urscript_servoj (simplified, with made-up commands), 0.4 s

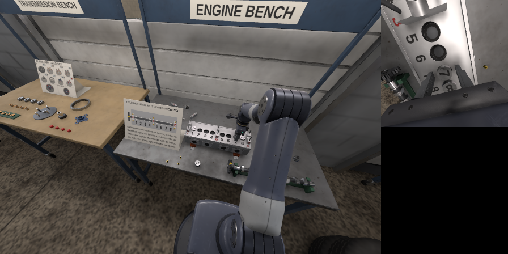R joints -1 52 74 0 55 -89, 584 6 115, -1 0 -100, 100 -1 -1, 51. Torso joints 574. Base. Head 14 48. Camera 18 173 777, 64 16 -75, 25 -97 0
servoj([-0.0109, 0.9039, 1.2855, -0.0006, 0.9563, -1.5519])
rq_move(138)
set_torso([0.574])
set_base([0.000, 0.000, 0.0000])
set_head([0.2486, 0.8459])

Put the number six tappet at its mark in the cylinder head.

servoj([0.0134, 0.8202, 1.2634, -0.0004, 1.0620, -1.5762])
set_base([0.000, 0.000, 0.0001])
